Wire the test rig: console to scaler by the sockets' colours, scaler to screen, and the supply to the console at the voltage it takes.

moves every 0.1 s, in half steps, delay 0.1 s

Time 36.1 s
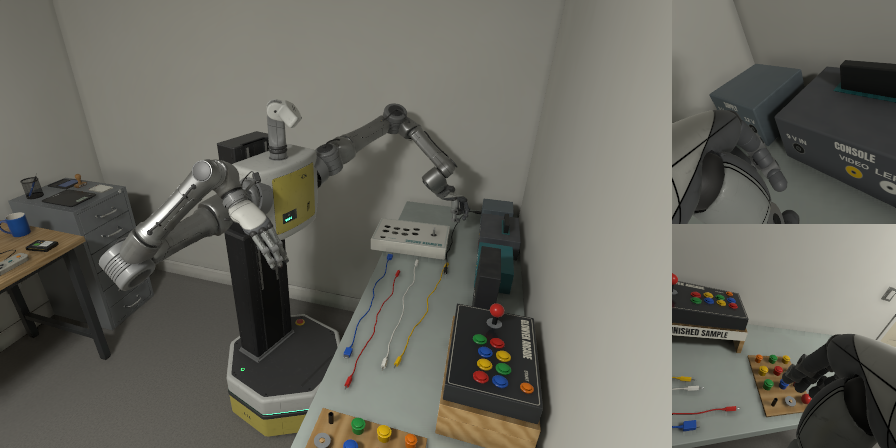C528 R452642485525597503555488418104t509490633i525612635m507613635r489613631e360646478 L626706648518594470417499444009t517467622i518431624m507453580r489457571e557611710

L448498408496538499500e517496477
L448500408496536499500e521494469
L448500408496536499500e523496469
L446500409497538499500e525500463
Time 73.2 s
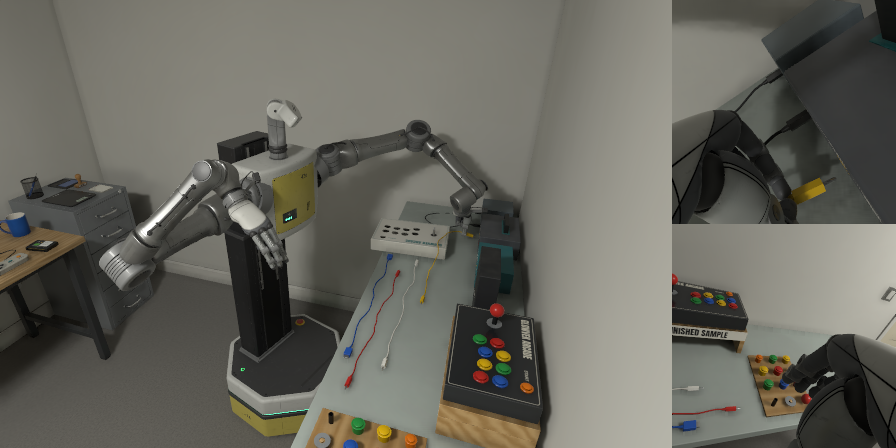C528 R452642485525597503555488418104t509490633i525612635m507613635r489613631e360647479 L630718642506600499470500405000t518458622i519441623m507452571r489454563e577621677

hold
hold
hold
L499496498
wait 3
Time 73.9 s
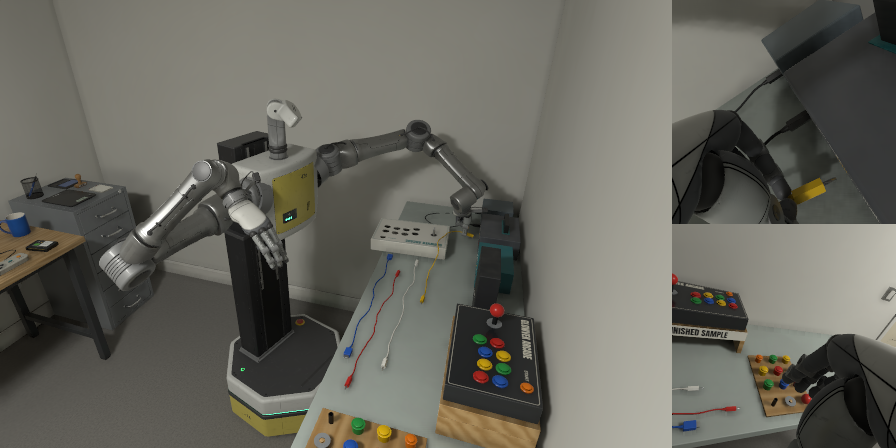C528 R452642485525597503555488418104t509490633i525612635m507613635r489613631e360647479 L630717642506600498470500405000t518458622i519441623m507452571r489454563e577621677

L496498501499500496500
L496498501498502494500
L499498503497502492500
L499496503497502491500
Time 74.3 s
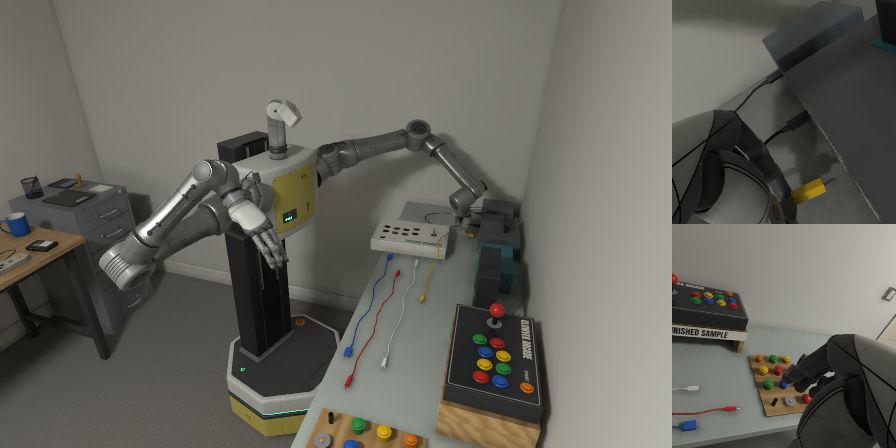C528 R452642485525597503555488418104t509490633i525612635m507613635r489613631e360647479 L630717642508600498470500405000t518458622i519441623m507452571r489454563e577621678

L498496501497502491500
L499498503497502491500
L497498503497502491500
L499498503497502491500
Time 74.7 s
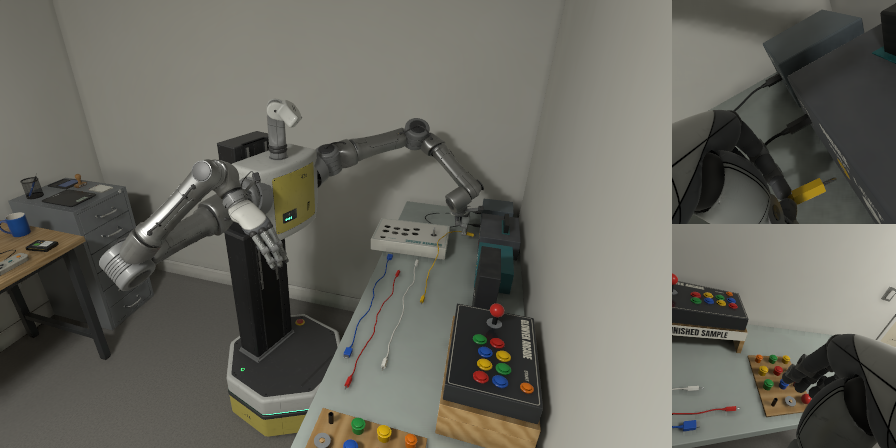C528 R452642485525597503555488418104t509490633i525612635m507613635r489613631e360647479 L631717642515599495469500405000t518458622i519441623m507452571r489454563e576620680

L498498501497502491500
L499498503497502491500
L497496503497502491500
L497496503497502491500
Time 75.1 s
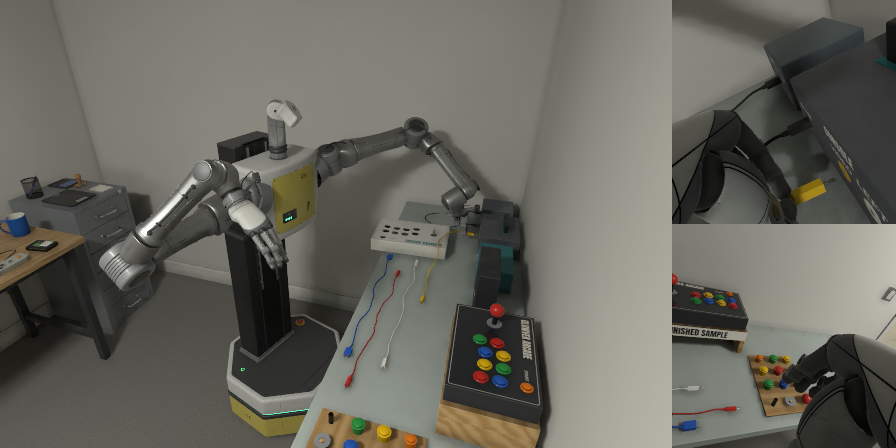C528 R452642485525597503555488418104t509490633i525612635m507613635r489613631e360647479 L631717642522597492467500406000t518458622i519441623m507452571r489454563e575619682

L498498501497502492500
L498498501497502492500
hold
L499498503
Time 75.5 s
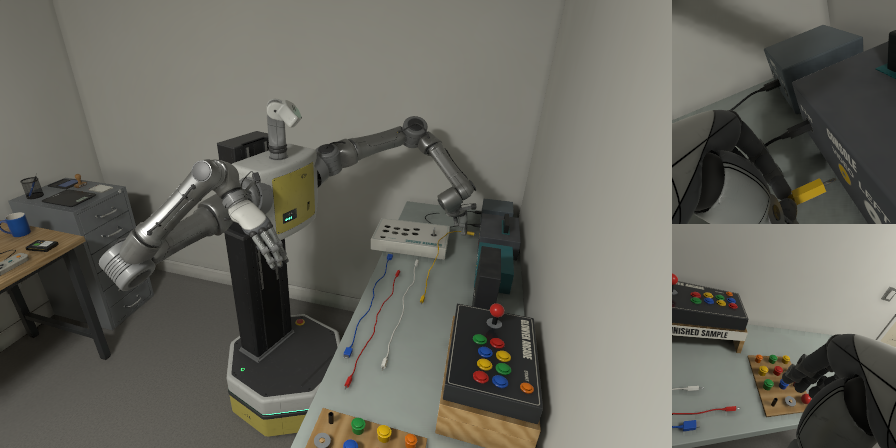C528 R452642485525597503555488418104t509490633i525612635m507613635r489613631e360647479 L631717642528595490466500406000t518458622i519441623m507452571r489454563e575619684

hold
hold
L500500500499500498500
L502500499499500496500
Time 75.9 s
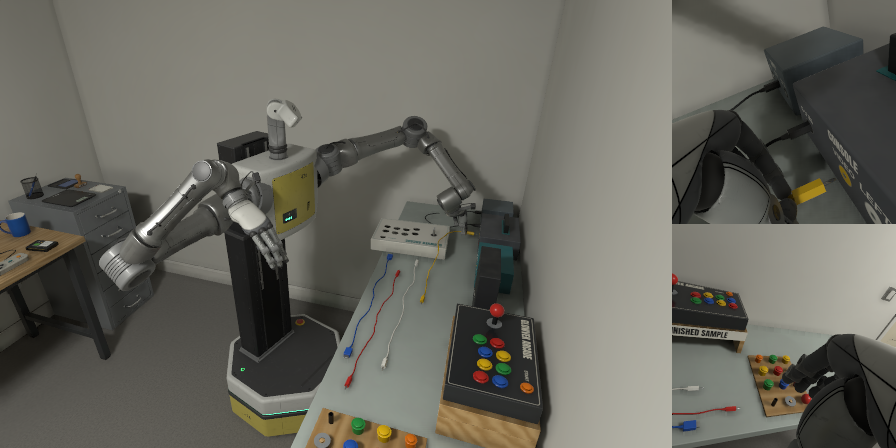C528 R452642485525597503555488418104t509490633i525612635m507613635r489613631e360647479 L631716642528595490465500406000t518458622i519441623m507452571r489454563e575619684

L502498499499502496500
L502498499498502494500
L504498499
L504498499
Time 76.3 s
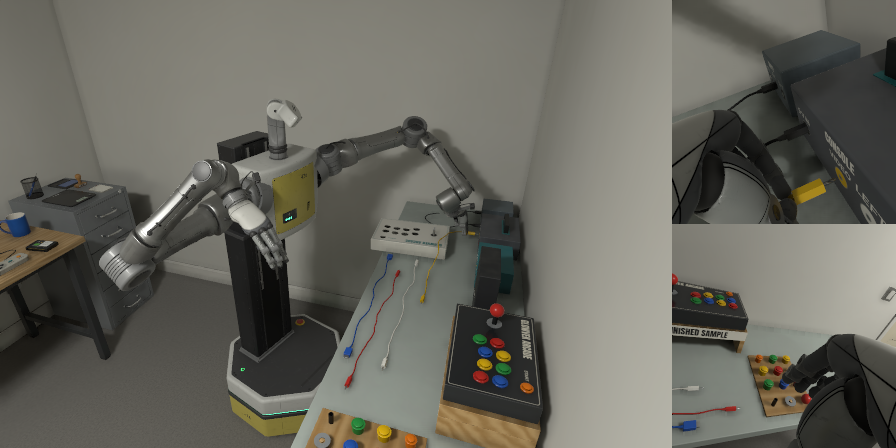C528 R452642485525597503555488418104t509490633i525612635m507613635r489613631e360647479 L632717642532594488465500406000t518458622i519441623m507452571r489454563e575619684

L506498498499500498500
L506498498
L504498499
L504498499
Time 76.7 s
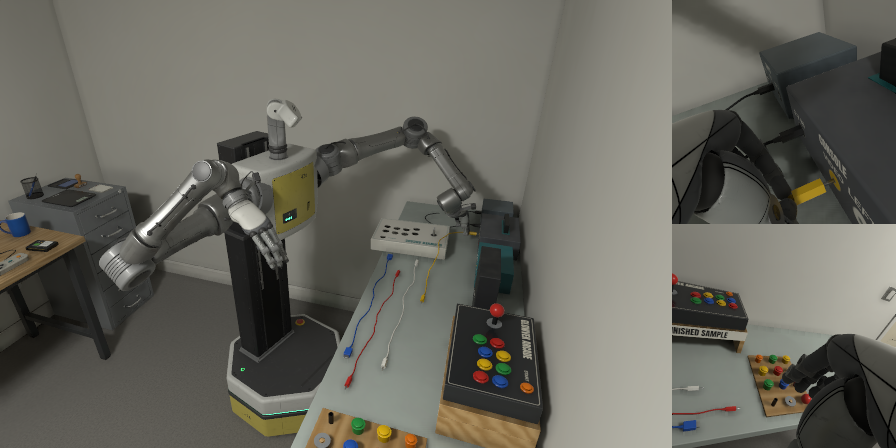C528 R452642485525597503555488418104t509490633i525612635m507613635r489613631e360647479 L633717641532594488465500406000t518458622i519441623m507452571r489454563e575619683

hold
hold
L501498502
hold
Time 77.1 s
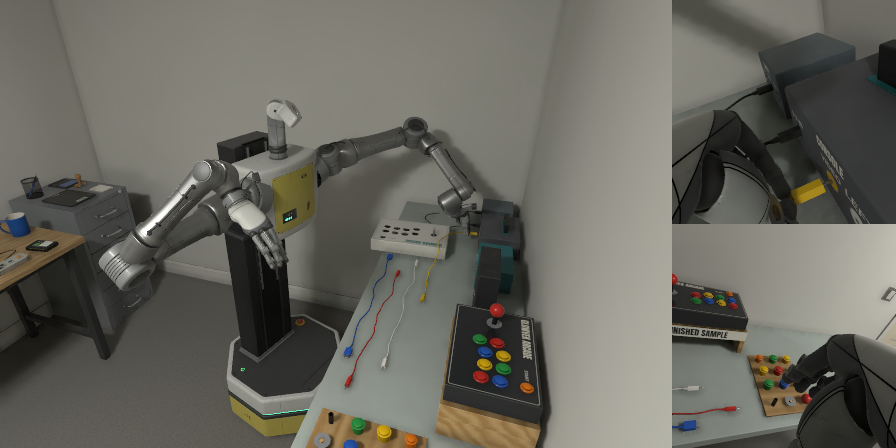C528 R452642485525597503555488418104t509490633i525612635m507613635r489613631e360647479 L634717641532594488465500406000t518458622i519441623m507452571r489454563e575619683

Lr500501500
L504498499m500500501r500501501
L509498497m500501502
L511500496r500500502
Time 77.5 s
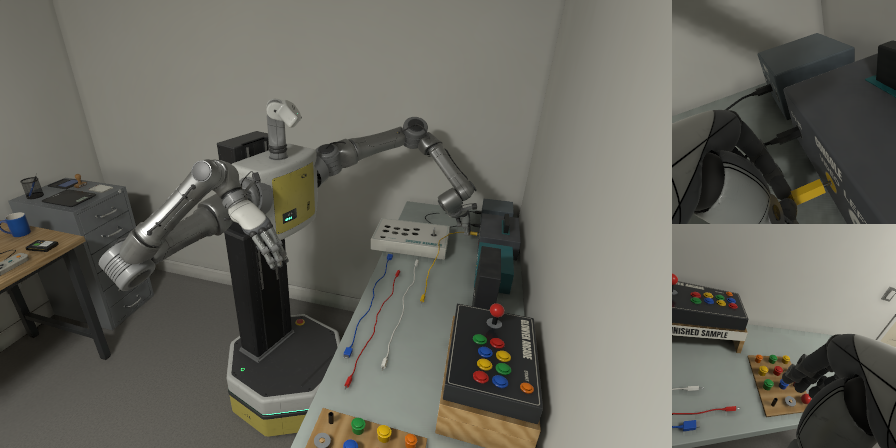C528 R452642485525597503555488418104t509490633i525612635m507613635r489613631e360647479 L634716641532594488465500406000t518458622i519441623m507452571r489455563e575619683

L513500495
L513498495
L515498495
hold
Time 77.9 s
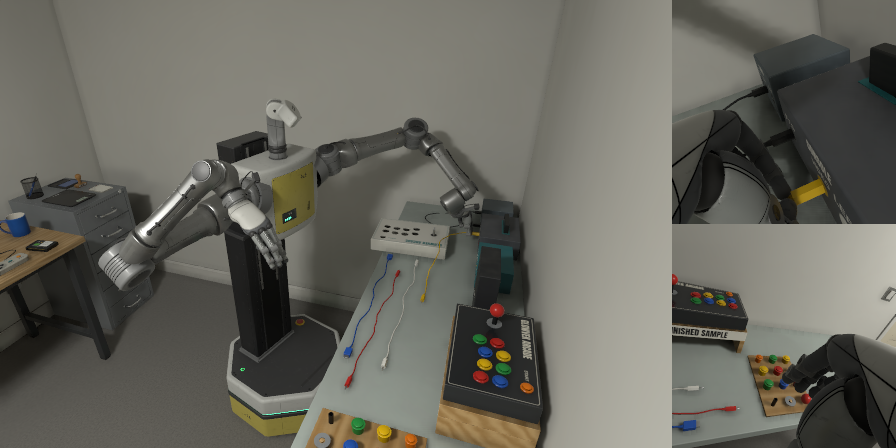C528 R452642485525597503555488418104t509490633i525612635m507613635r489613631e360646478 L636717640532594488465500406000t518458622i519441623m507453572r489455565e576620682

hold
hold
L506498498
L502498499m500500501r500501501
L500498500t500499499i500501499m499500502r500501502
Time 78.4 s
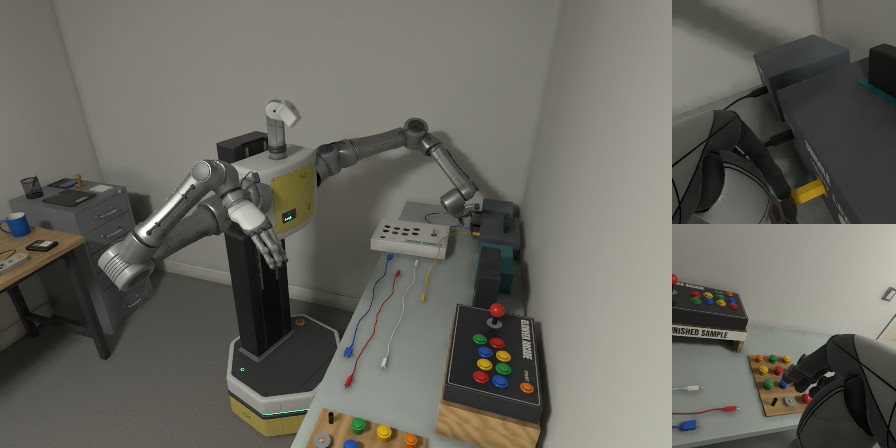C528 R452642485525597503555488418104t509490633i525612635m507613635r489613631e360646479 L636716640532594488465500406000t518458622i519441623m507453572r489455565e576620681

L498498501t499505500i499495500m499500505r500501504
L498498501t499509500i499491501m500500505r500501506
L496498501t499509501i499491501m500500505
L492498503
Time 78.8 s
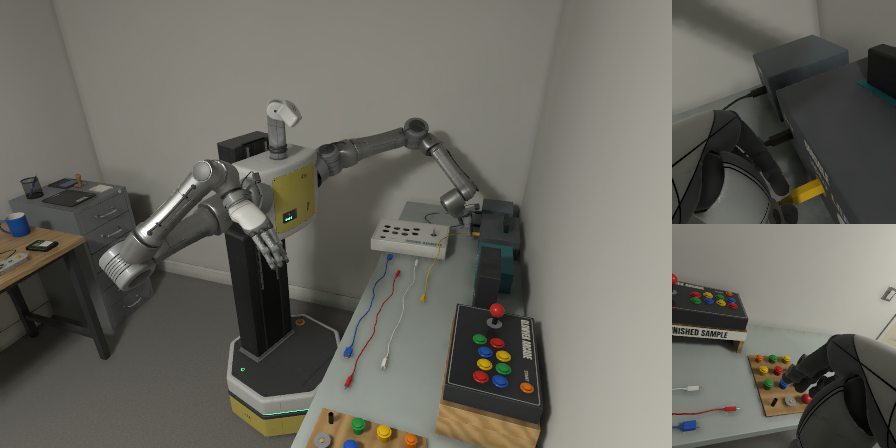C528 R452642485525597503555488417104t509490633i525612635m507613635r489613631e360646479 L636716640533594488465500406001t518462622i519436623m507453577r489456569e576620682

L492494503t500502500i500498500m500500502
L494486502
L495476504i500501500
L493462505
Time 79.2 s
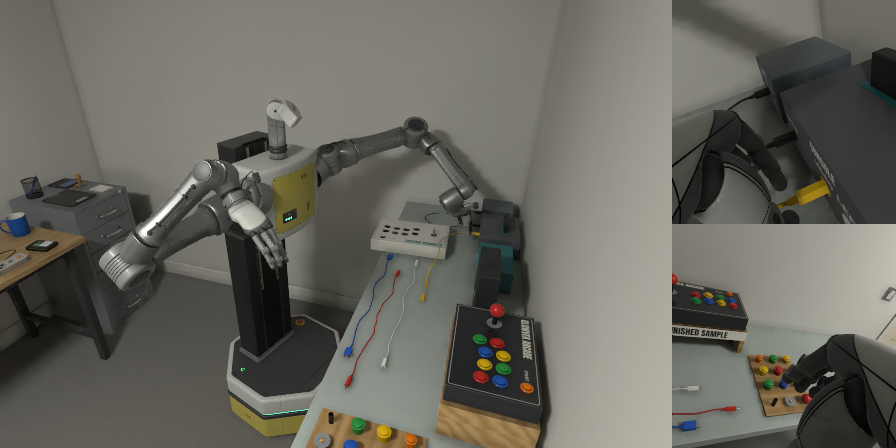C528 R452642485525597503555488418104t509490633i525612635m507613635r489613631e360647479 L635714640533594488465500406009t517467622i518431624m507453580r489457572e575619683

L485454501500502500500
L472460482497512499500
L463474462496524499500
L457490445496530499500e498486494
